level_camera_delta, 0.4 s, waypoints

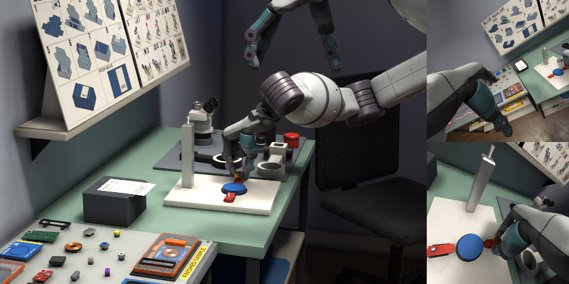R 75 615 1734, 0 100 -1, -70 1 72, 9, tips 22 37 153, 24 78 155, 9 56 78. L 150 237 1268, 0 100 0, 98 0 -22, 119, tips 22 14 152, 30 -130 154, 6 -130 154. Base. Camera 662, 0 30 96, 100 -1 0

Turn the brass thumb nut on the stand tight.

R500500501500494500491t503509498i502491497m500500500 L501499501 B500500500
